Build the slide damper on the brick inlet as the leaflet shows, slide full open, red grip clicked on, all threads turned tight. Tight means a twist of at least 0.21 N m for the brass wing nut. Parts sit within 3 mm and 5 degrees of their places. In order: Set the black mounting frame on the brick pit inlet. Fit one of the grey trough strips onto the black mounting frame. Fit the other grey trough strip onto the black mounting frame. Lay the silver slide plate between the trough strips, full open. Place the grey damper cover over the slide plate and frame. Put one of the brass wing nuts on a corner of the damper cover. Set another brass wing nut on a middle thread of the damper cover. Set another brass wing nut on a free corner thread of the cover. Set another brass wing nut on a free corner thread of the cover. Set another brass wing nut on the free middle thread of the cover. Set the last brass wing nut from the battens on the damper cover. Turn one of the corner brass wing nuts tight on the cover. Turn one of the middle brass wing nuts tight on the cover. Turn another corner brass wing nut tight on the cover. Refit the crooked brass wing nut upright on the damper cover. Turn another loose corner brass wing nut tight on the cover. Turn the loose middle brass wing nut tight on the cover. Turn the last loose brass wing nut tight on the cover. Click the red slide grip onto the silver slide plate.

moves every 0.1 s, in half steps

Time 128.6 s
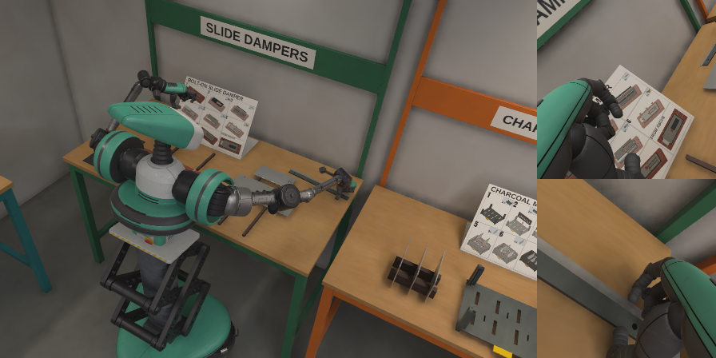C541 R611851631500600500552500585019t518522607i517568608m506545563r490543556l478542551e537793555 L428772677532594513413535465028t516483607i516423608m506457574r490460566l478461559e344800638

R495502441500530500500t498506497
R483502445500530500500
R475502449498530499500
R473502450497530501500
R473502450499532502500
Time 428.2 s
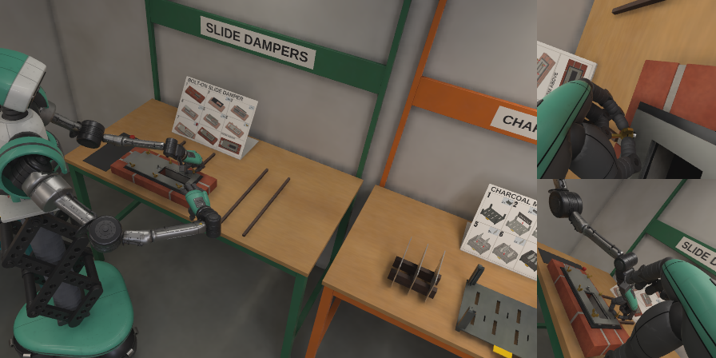C541 R447792542470577557465436568096t515492624i521602625m504603625r487603621l473598605e395762476 L439835638489597521411500455002t518466606i518443607m506455563r490457556l478458551e337782626

L499504502
hold
L500502500
L501502498
hold
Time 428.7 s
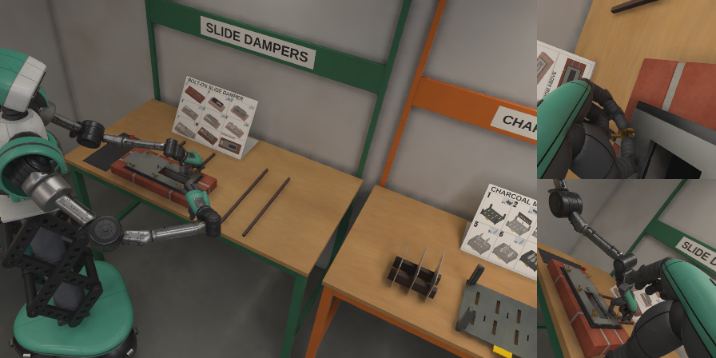C541 R447792542470577557465436568096t515492624i521602625m504603625r487603621l473598605e395762476 L439836638489597521411500455002t518466606i518443607m506455563r490457556l478458551e337782626

L500502500
hold
hold
hold
hold
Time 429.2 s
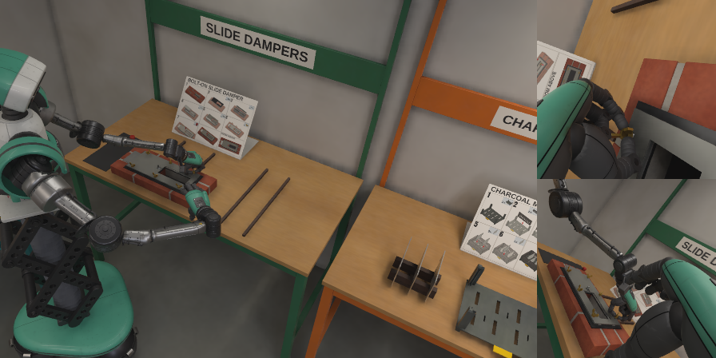C541 R447792542470577557465436568096t515492624i521602625m504603625r487603621l473598605e395762476 L439836638489597521411500455002t518466606i519443607m506455563r490457556l478458551e337782626

L498502499500508500500
L498502499500524500500
L498502499500536500500
L498500499500540500500
L498500499500540500500
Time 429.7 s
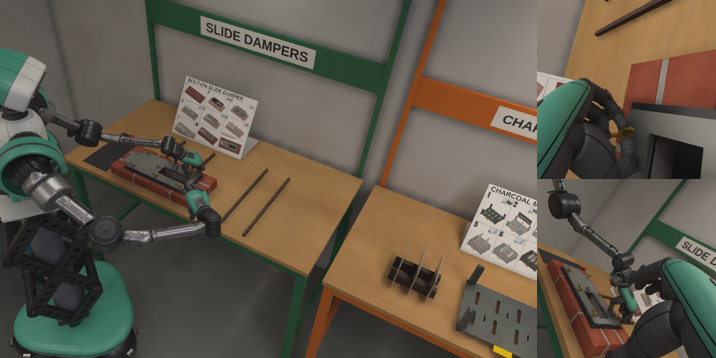C541 R447792542470577557465436568096t515492624i521602625m504603625r487603621l473598605e395762476 L439836638495597523402500480002t518466606i518442607m506455563r490457556l478458551e333784630

L498502499498538499500
L498502499498538499500
L498502499500540500500
L498500499500540500500
L498500499500540500500
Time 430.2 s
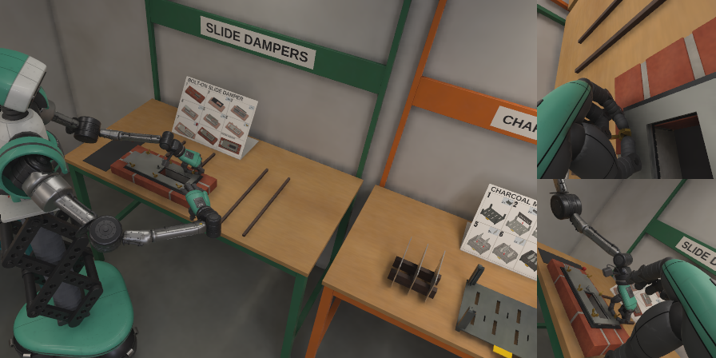C541 R447792542470577557465436568096t515492624i521602625m504603625r487603621l473598605e395762476 L439837638504597523401500516002t518466606i518442607m506455563r490457556l478458551e330784636

L498500499500538500500
L498500499498538499500
L498502499497540501500
L497502501500540500500
L497500501500530500500
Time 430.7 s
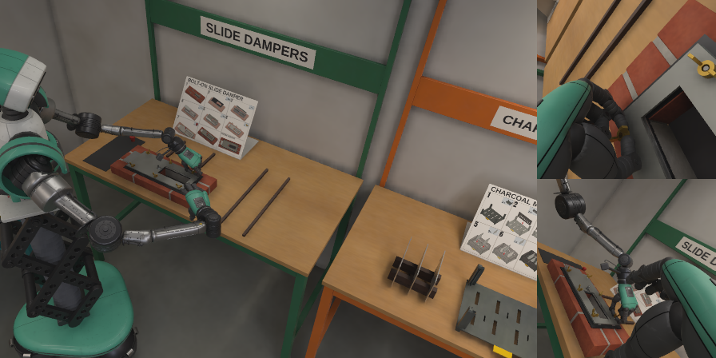C541 R447792542470577557465436568096t515492624i521602625m504603625r487603621l473598605e395762476 L440837638511597521412500547001t518465605i519443607m506455563r490457556l478458551e331781640

L497498501500514500500
Lt499498500i501506498
hold
hold
L499498502
L499496502
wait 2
L499496504i501504497
L499492504t500499500i500502499
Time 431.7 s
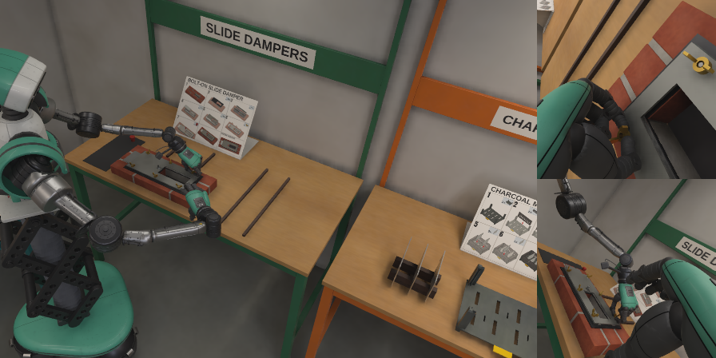C541 R447792542470577557465436568096t515492624i521602625m504603625r487603621l473598605e395762476 L439837637512597520415500552001t518465606i519443608m506455563r490457556l478458551e331780640

L499482504t500501500i500499500
L501470503498500499500t500502500i500499500
L503460503496496501500t500503500i500499499
L506450502491490501500t500503500i500500497
L501458503485482506500t500506501i500495497m500500502r500501501l500501501
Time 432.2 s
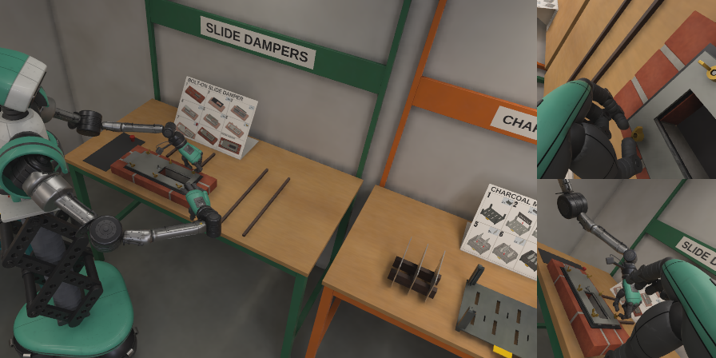C541 R447791542470577557465436568096t515492624i521602625m504603625r487603621l473598605e395762476 L440831638510598518413500549005t518468606i518441608m506455563r490457556l478458551e331779641

L499478502480476508500t499506500i499492499m500501506r500500503l501503503
L503484503480474510500i499494500m500502507r500501504l500501504
L503484503480476510500m500501507r500503504l500501503
L501486503485482506500m500500506r500502506l501500505
L500490500490490503500l501501504
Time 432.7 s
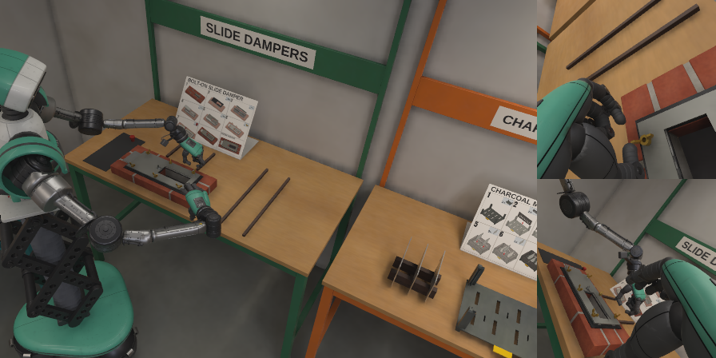C541 R447792542470577557465436568096t515492624i521602625m504603625r487603621l473598605e395762476 L440826638501600502405500531013t517473606i517433608m506457572r490460562l478461555e333777641

Ll501500504
L500498500499498502500m500500501r500500502l500500502
hold
L500500500500500500500
Li500499500
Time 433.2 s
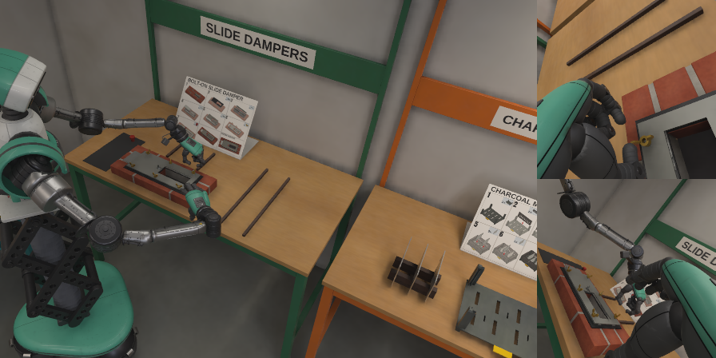C541 R447792542470577557465436568096t515492624i521602625m504603625r487603621l473598605e395762476 L440826638500600500404500529013t517473606i517433608m506457574r490460566l479461559e334777641

Lt513493503i499493504m500500505r500500502
Lt536477501i499470510m498489532r499500517l501502505
Lt546458490i501440500m497446551r496473548l497493529
Lt535446475i506440489m498402529r491422546l488458544
Lt508445467i510457481m500403494r493402515l477425525
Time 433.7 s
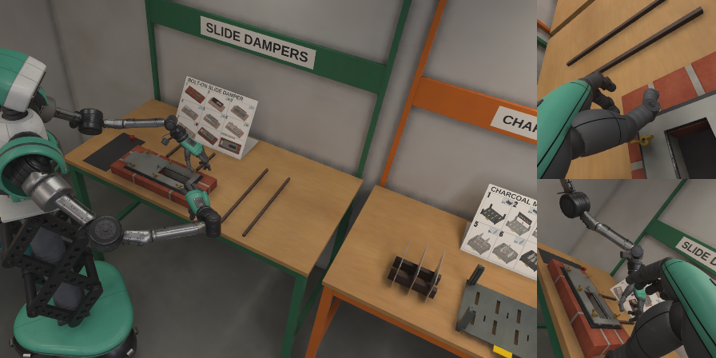C541 R447792542470577557465436568096t515492624i521602625m504603625r487603621l473598605e395762476 L439826638500600500404500529035t569426593i520369608m503383625r484411621l470441601e334777641

Lt491461473i508484489r496423484l483428499
Lt492482486m501489492r501475487l494465489
Lt496498499i498511510m500507505r501497497l500489492
Lt498515511i492538524m499547520r501524514l501505503
Lt488529515i491569526m500588500r503567510l506536511
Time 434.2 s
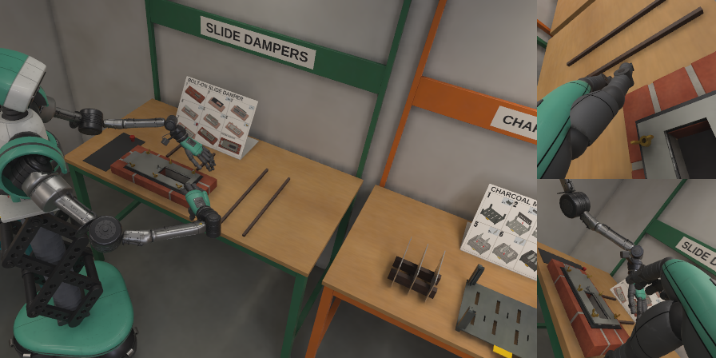C541 R447792542470577557465436568096t515492624i521602625m504603625r487603621l473598605e395762476 L439826638500600500404500529009t558406582i520383619m503381623r483376613l460389595e334777641

Lt476540509i495575514m502588467r506591477l515570494
Lt467541497i500555501m503555453r506570452l516566466
Lt474530492r503529453l506538460
Lt485518497l505509475
Lt493504496i500504499m500501494r501500492l504500493
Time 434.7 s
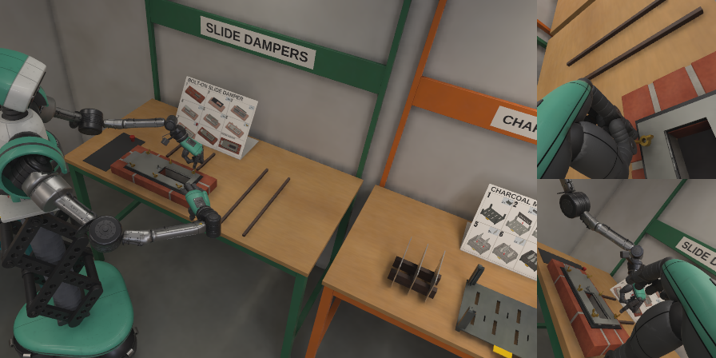C541 R447792542470577557465436568096t515492624i521602625m504603625r487603621l473598605e395762476 L439826638500600500404500529000t524455583i517450625m506456579r490460569l477462564e333777641

L500498500t498501498l501499495
L496494494499496497500t499500498
L489488488496492492500t499501498
L482482483493486485500
L478478484490480480500
